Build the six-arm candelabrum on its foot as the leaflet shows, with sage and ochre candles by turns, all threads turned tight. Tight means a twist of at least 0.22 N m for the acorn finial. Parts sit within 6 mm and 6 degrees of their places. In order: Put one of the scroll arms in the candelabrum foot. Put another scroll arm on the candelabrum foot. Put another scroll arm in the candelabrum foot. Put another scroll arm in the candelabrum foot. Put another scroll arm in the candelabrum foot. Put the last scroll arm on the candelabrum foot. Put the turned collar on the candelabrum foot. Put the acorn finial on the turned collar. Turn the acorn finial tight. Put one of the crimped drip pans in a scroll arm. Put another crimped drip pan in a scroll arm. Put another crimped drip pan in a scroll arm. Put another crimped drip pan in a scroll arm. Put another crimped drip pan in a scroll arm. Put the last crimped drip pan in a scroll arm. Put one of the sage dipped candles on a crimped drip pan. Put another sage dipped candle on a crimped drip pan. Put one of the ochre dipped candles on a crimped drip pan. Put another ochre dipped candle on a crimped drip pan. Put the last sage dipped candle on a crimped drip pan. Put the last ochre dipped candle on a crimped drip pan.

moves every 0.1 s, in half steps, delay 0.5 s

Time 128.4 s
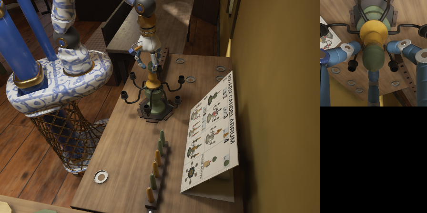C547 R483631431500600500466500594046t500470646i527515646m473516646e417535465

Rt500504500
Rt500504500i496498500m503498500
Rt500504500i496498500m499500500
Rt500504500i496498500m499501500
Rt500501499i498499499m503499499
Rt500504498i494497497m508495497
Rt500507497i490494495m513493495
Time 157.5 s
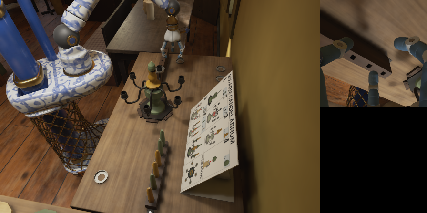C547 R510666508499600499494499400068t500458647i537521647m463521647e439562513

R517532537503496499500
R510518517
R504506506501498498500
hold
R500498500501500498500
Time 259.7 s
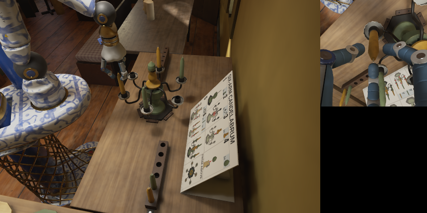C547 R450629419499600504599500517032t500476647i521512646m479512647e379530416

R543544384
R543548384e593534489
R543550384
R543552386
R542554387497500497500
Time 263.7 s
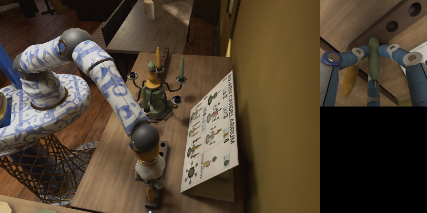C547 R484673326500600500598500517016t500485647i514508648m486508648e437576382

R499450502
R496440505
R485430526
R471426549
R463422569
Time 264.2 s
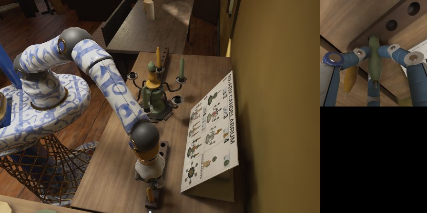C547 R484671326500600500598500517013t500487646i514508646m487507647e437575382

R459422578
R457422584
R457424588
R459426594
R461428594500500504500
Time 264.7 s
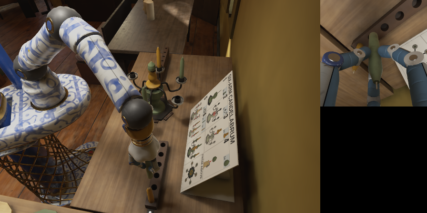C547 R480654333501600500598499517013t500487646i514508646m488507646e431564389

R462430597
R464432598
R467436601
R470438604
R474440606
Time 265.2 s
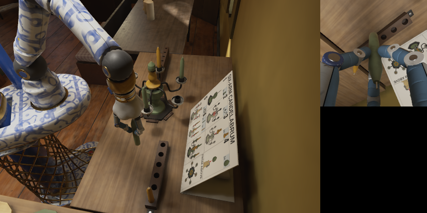C547 R469634356501600500598499517013t500487646i514508646m488507646e415544405

R477442609
R480448611
R482454613502500501500
R484460617
R490466619
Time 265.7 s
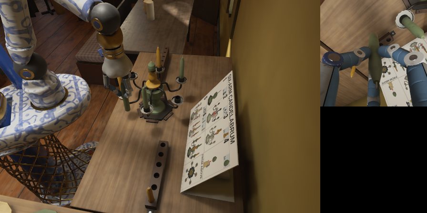C547 R461618382501600500598499517013t500487646i514508646m488507646e393533414

R496476621
R497488624
R499508623
R502530617
R506560602
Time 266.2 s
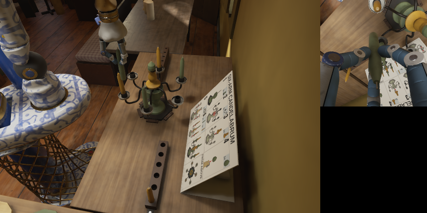C547 R457605411501600500599499517013t500487646i514508646m488507646e377530415

R507582583
R505598556
R503600534t500512494i484490490m515491491
R500578515
R500552506
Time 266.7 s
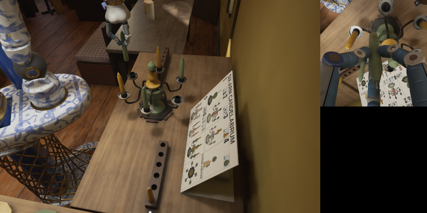C547 R457607442500600499599500517013t500487646i514508646m488507646e380530419

R499528502
R500516500
hold
hold
hold
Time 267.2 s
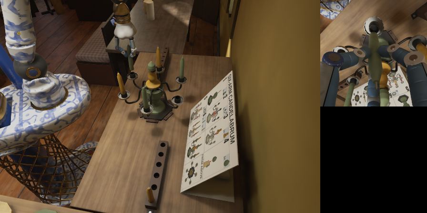C547 R458629453500600500599500517013t500487646i514507646m488507646e389533427

R494504504502500496500
R487508505503500493500
R488510504
R495510502
R502512501
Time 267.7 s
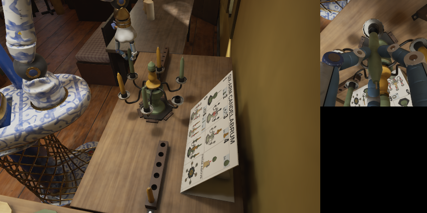C547 R458632453500600500599500517013t500487646i514507646m488507646e391533428

R502512501
R500508500
hold
hold
hold
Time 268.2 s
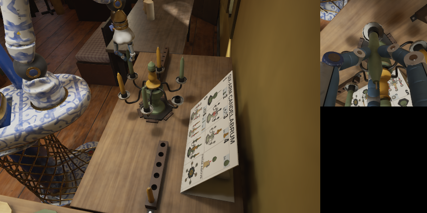C547 R457635454503600502598496517013t500487646i514507646m488507646e389532427

R500510500
R500520500
R501524498
R501520498
R500512500
hold
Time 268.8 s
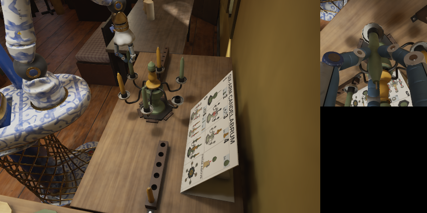C547 R457636454503600502598496517013t500487646i514507646m488507646e390533427

hold
hold
R500502500t500506497i491495496m508495496
Rt500499500i499500500m501500500
Ri501500500m499500500
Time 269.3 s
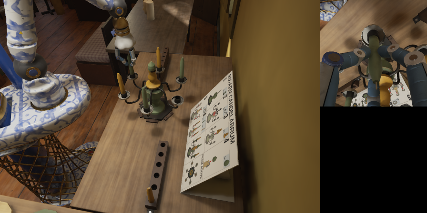C547 R457641454503600502598497517013t500487646i514507646m488507646e392534429

Rt500499500i501501500m499501500
Rt500498500i502501500m498501500
Rt500497500m498501500
Rt500491500i507504500m493504500
Ri505503500
Ri503502500m495503500
Rt500498500m498501500
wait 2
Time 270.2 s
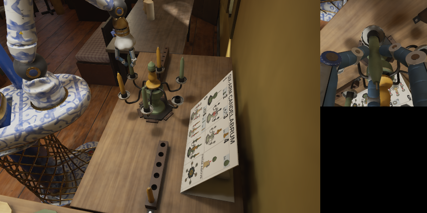C547 R457641454503600502598496517018t500484646i516509647m485509647e392534429

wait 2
R500490500
R500472500
R500452500
R500436500
R503428488
R507430466
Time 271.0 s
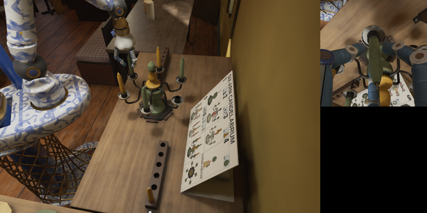C547 R457641454503600502598496517032t500476646i521511647m479512647e392534429

R513442436
R519458406497500501500
R524472389
R525484381
R524494378499500502500
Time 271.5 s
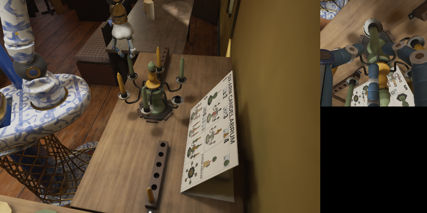C547 R457626452504600502598496517032t500476646i521511647m479512647e386532425

R524502378
R523508380
R523514380497500501500
R525518381
R525522381e556516495
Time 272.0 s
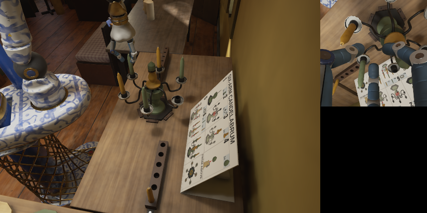C547 R462618426503600501598497517032t500476646i521511647m479512647e383531419

R523524382
R522528384497500501500
R524534384
R524538384
R524540384
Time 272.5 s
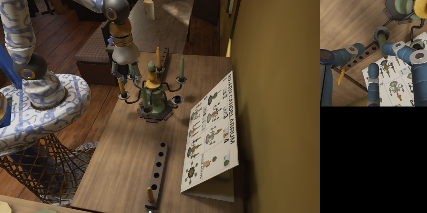C547 R468621394502600502598498518032t500476646i521511647m479512647e392532417

R523542386
R523548386
R521552390498502499500
R523556392
R524560395498500499500
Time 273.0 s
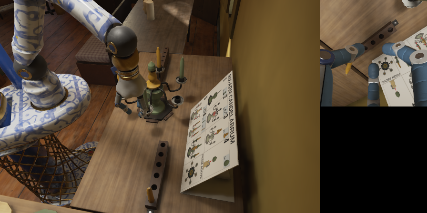C547 R473629364501600501598499518032t500476646i521511647m479512647e409540410

R521564401
R517564410
R514556428
R512542449
R510526471
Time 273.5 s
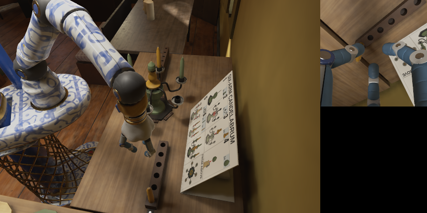C547 R478641335500600501599500517032t500476646i521511647m479512647e425554394

R505512489
hold
hold
R502500501
hold
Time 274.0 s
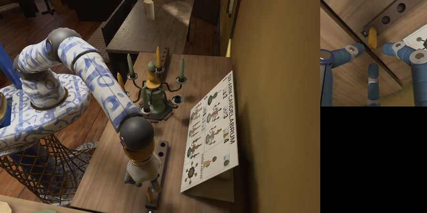C547 R482655315499600500598500517032t500476646i521511647m479512647e432573377

hold
R497512501
R497526501
R497540501
R499546502
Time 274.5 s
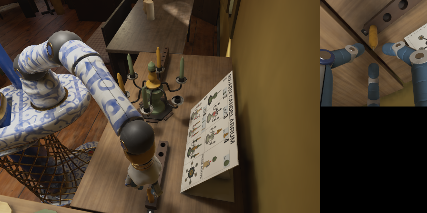C547 R482656314500600500598500517032t500476646i521511647m479512647e432574376

R499550502
R500548500
R500542500500500500500
R500534500
R500520500
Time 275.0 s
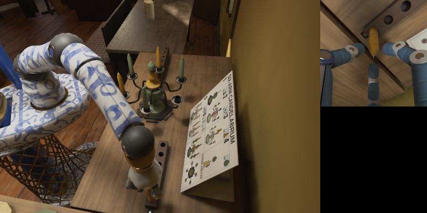C547 R482662314500600500598500517032t500476646i521511647m479512647e433576375

R500506500
hold
hold
Rt500502500i497499500m502499500
Rt500508500i492496500m507496500
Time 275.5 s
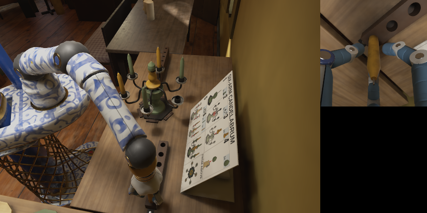C547 R482673314500600500598500517032t500476646i521511647m479512647e435581374

Rt500505500i497499499m503498499
Rt500504498i494496497m506496497
Rt500501500i498499500m502499500
Rt500504501i497498501m503499501
Rt500502501
Rt500504500i497498500m503498500
Rt500503499i495497498m504497498
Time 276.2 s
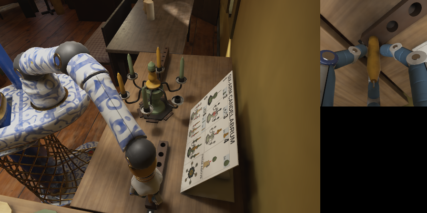C547 R482673315500600500598500517022t500481646i516509647m483510647e435581374

Rt500508496i489494494m510494494
Rt500512493i484491489m515491490
Ri484491490m515491491
R500496500
R500482500
R500464500e498486510
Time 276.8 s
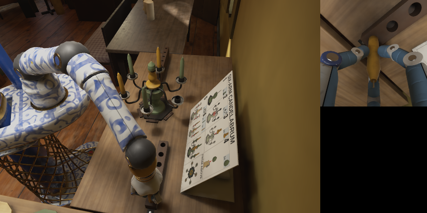C547 R482673315500600500598500517016t500484647i514508647m486508647e435581374

R501448503
R503442508
R509440530
R517442559
R525442586
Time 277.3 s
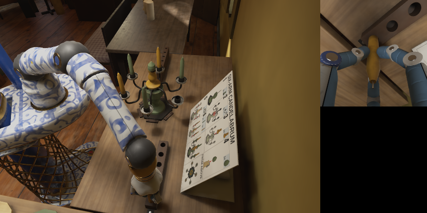C547 R482672314500600500598500517013t500485646i512507646m487507646e434580374

R531444599
R534448607
R533452609
R532456611
R534456611
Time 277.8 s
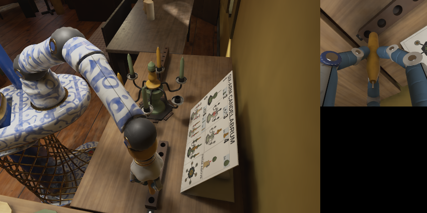C547 R484657321500600500598500517013t500485646i512507646m487507646e433572380

R534458611
R534462611
R534464613
R535464614e501496556
R535468614
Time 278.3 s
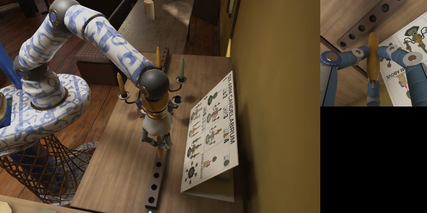C547 R492644348501600500599499517013t500485646i512507646m487507646e432560398

R535474614
R533478609
R530486601
R521498576
R513508547
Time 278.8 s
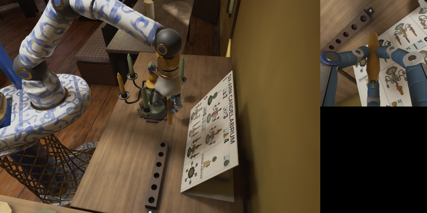C547 R502634377501600500599499517013t500485646i512507646m487507646e430556413

R506510522i486491491m515493491
R504506510
hold
hold
hold
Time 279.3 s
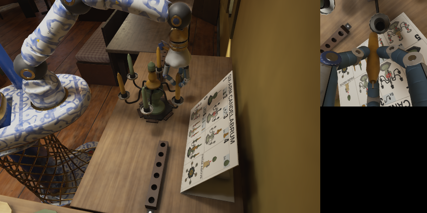C547 R510630404500600500598500517013t500485646i512507646m487507646e432558423

R497504503501500503500
R495510507503500503500
R497512507503500503500
R498510504
R500510500
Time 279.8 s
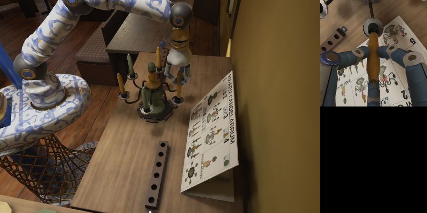C547 R511631407500600500598500517013t500485646i512507646m488508645e433559424

R498512499
R498508499
Ri485491491m514492492
hold
R500500500
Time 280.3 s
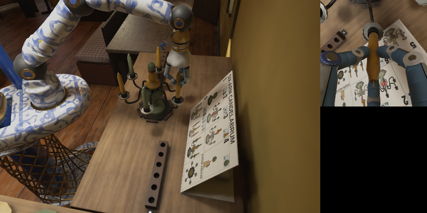C547 R511633408498600502598501517013t500485646i512507646m488508645e433560424

R500502500
R500510500
R500518500
R500522500
R500520500
R500514500
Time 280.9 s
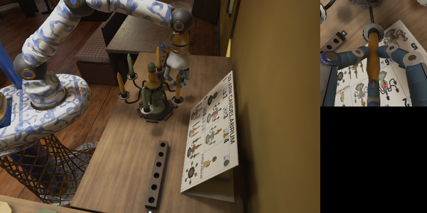C547 R510635408498600502598501517013t500485646i512507646m487507645e434560424

hold
hold
Rt500509496i489493493m511494494
Rt500503499i496498498m504498498
Rt500499500i501500500m499500500
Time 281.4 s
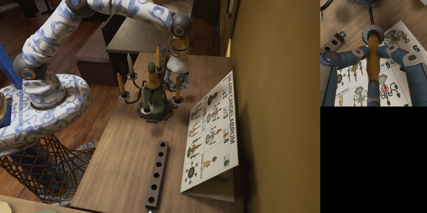C547 R511639408498600502598501517013t500485646i512507646m487507645e434561425

Rt500499500i501501500m499501500
Rt500498500i501501500m499501500
Rt500498500i502501500m498501500
Rt500494500i506503500m495503500
Rt500488500i511506500m489506500
Rt500484500i515509500m485508500
Rt500481501i517510501m483510501
Rt500481501i517510501m483510501
Rt500481500i517510500m483510500
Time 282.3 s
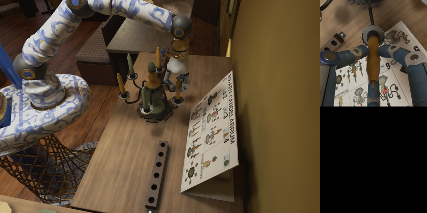C547 R511640408498600502598501517019t500482646i515508646m485509646e434561425

Rt500481500i517510500m483510500
Rt500482500i517510500m483510500
Rt500482500i517510500m483510500
Rt500481500i517510500m483510500
Rt500483500i516510500m483509500
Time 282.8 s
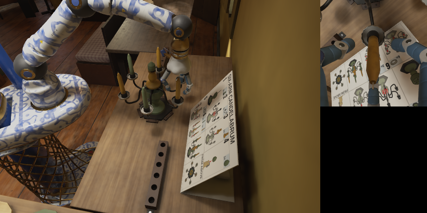C547 R511640408498600502598501517067t500458647i535520647m465521647e434561425

Rt500487499i513508499m487507499
Rt500493499
Rt500496500m497502500
Rt500498500m499501500
hold
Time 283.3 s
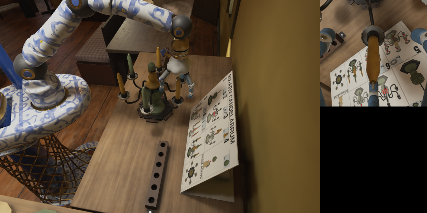C547 R511640408498600502598501517125t500429647i561535647m439535647e434561425

hold
hold
hold
hold
R500496500
R500480500
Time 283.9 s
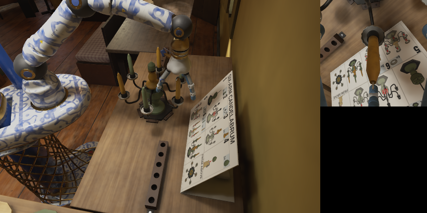C547 R511640408498600502598501517142t500418647i571541647m429541647e434561425

R498460499
R498438499
R496426498
R477430488
R452440476
R426456465
R413472460
R406482455497500501500
